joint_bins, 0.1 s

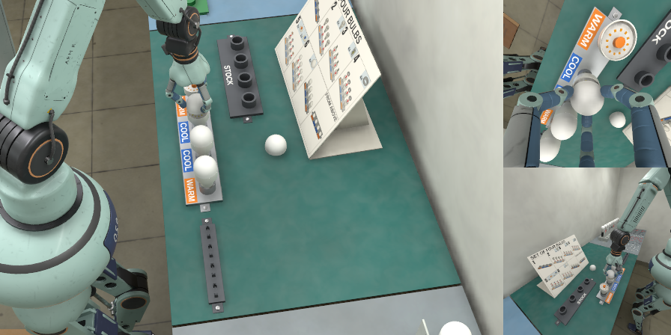R joints -45 31 119 -15 24 58, 309 309 120, 7 1 -100, 100 2 7, 46, tips 0 -31 146, 27 15 146, -27 15 146. Torso joints 311. Base. Camera 308 -819 1265, 7 62 -78, 99 -14 -2

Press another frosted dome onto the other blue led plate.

128 130 128 127 127 129 54 128 128 128 128 128 128 129 128 128 128 128 128 128
